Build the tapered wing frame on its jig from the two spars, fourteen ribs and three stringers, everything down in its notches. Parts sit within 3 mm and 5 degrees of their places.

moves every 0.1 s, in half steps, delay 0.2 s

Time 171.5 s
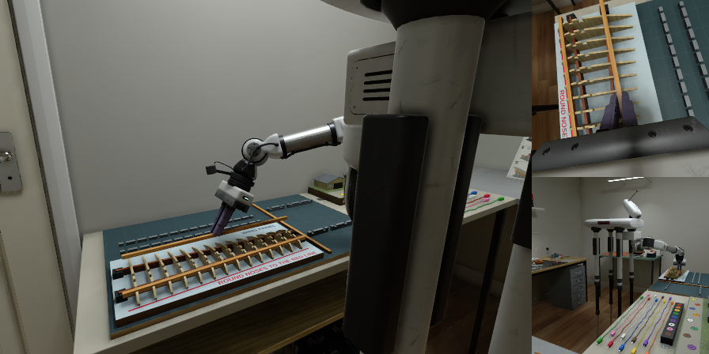C514 R468578416456585472446500584007e582506426

R508502480
hold
hold
hold
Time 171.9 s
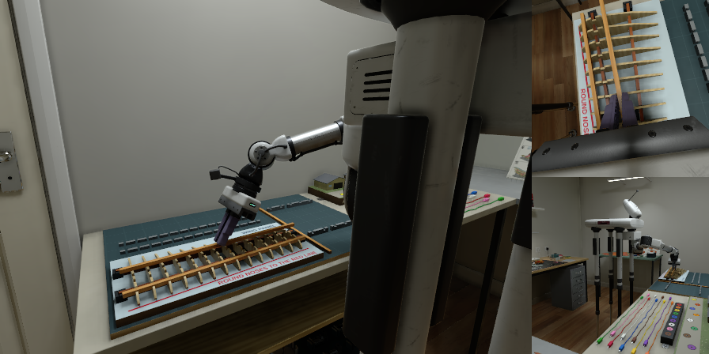C514 R472578406457585470444501583007e585503424

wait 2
R499502498499498503500
R499506498
R500510500500500500500
R500512500
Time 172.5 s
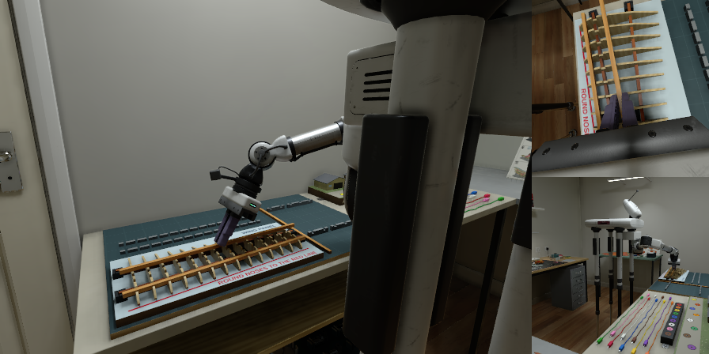C514 R472578405456585470444501583007e585504424

R500512500
R500512500
R500512500
R500510500
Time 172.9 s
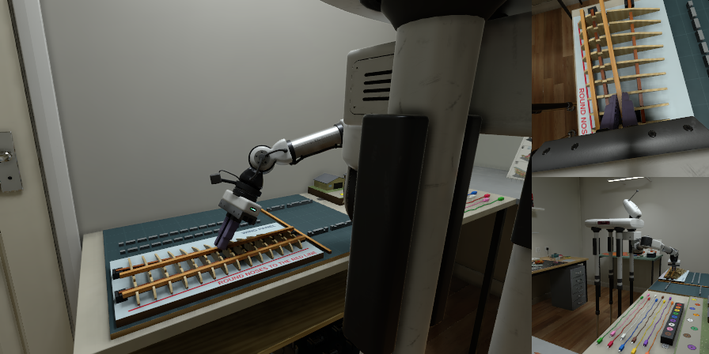C514 R472581405456585470444501583007e584505425

R500512500502500499500
R500514500
hold
hold
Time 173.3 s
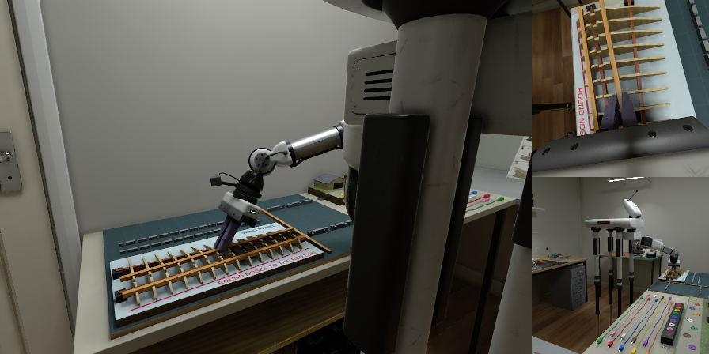C514 R472582405456585470444500583007e584505425

R500508500
R500504500499500498510
R500504500499500498506
hold
hold
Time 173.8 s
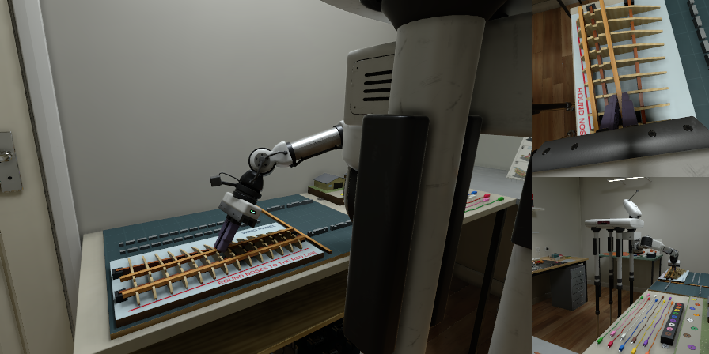C514 R472582405456585470444500583007e584505425

hold
hold
R502498499e500506500
R500490500
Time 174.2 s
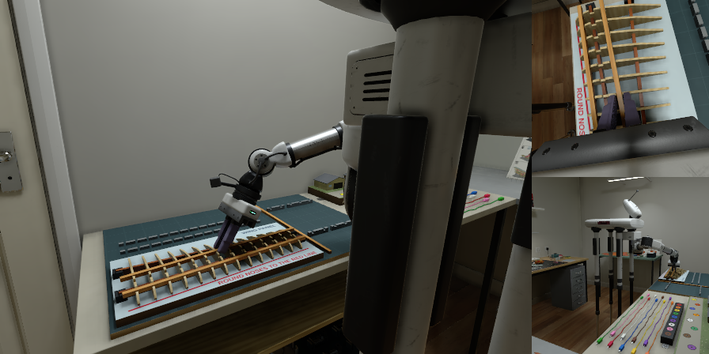C514 R472583405457585470444501583013e584505425

R501480502500498500500
R505466504502490499500
R510458508502478499500
R516458513502458499500
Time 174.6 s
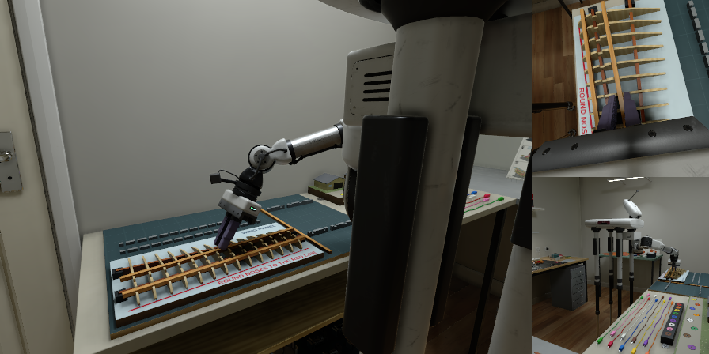C514 R472580405457585469442501582013e584505425

R525468520502438496537
R532482527502422496500
R537494531503412498500e457540529
R539500534504408499500
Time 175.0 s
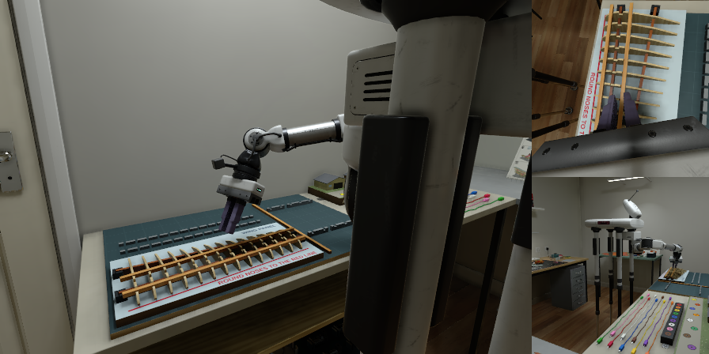C514 R476571409472586458417500556013e584508426

R540502536506408498500
R540502539506408498500
R539502541506408498500
R537502542506408501500e459478507
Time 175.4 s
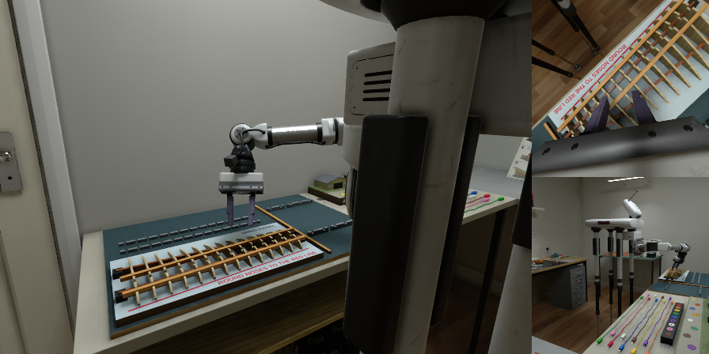C514 R485571416504588452400500492047e574514431

R539502544506408501500e466448499
R537500545506408501500e472444494
R535500546504408502500e485468495
R531502547502408503500e498476494
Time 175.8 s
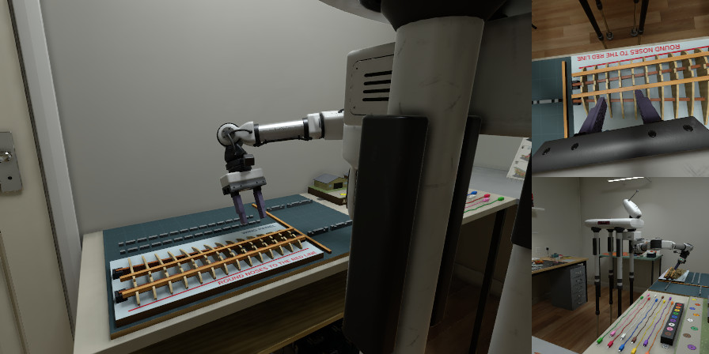C514 R493571426531590468427500431050e565510433

R530500550502408506500e508464487
R529500548501408504500e522470486
R528500546501408504500
R525500546499408506500
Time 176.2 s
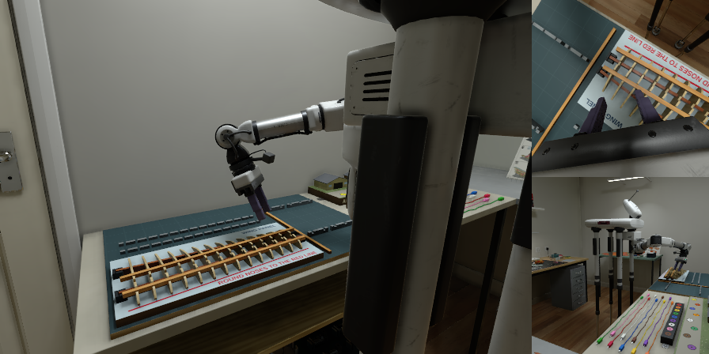C514 R500571436541591495487500401050e564502431

R524500544498408504500
R523500542498408504500
R523502542498408504500e575524475
R521500543495408503500e580532472
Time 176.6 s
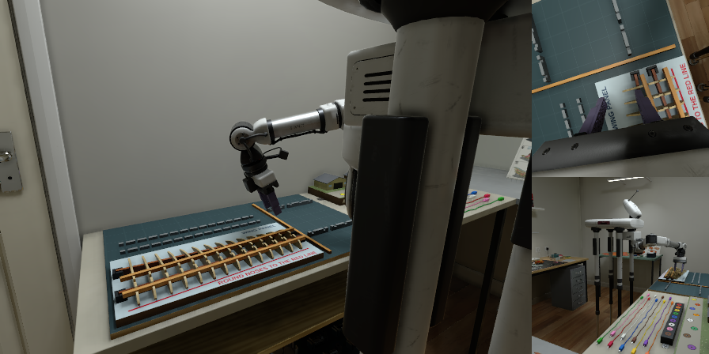C514 R505571445532593520553500415050e574501428

R520502542494408502500e578528466
R520500537496408501500e576524460
R521500536496408501500
R520500535496410501500
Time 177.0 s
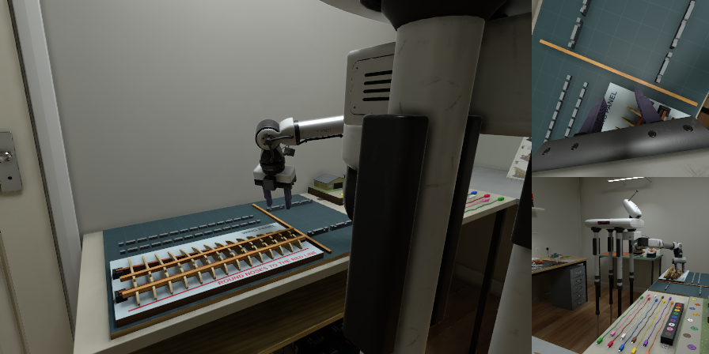C514 R510572455511594532594500467050e590506422

R519502533496414501500
R516500528496428498500
R514500522499444498500
R509500513499464498500
